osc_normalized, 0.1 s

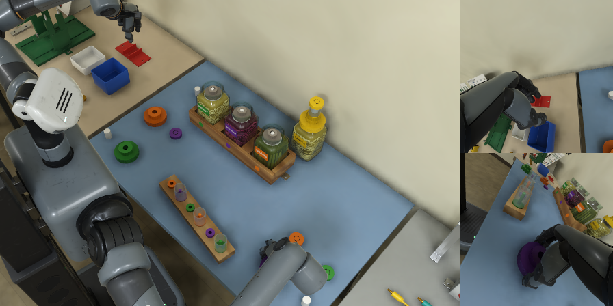R 393 -392 16, 0 1 -100, 25 97 1, 70, tips 17 3 124, 27 90 125, 6 90 124, -13 40 63. L 443 414 251, 1 0 -100, -70 -71 -1, 33, tips 17 -22 124, 26 -72 125, 6 -72 125, -13 -40 67. Base. Camera -1 -706 1207, 35 47 -81, 81 -58 1

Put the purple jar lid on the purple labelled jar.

[0.003, 0.005, 0.050, 0.000, 0.000, 0.000, -0.14, 0.000, 0.000, 0.000, 0.000, 0.000, 0.000, 0.000, 0.000, 0.000, 0.000, 0.000, -0.010, 0.000, 0.000, 0.000, 0.000, 0.000, 0.000, 0.31, 0.000, 0.000, 0.000, 0.000, 0.000, 0.000, 0.000, 0.000, 0.000, 0.000, 0.000, 0.000, 0.000, 0.000, 0.000]
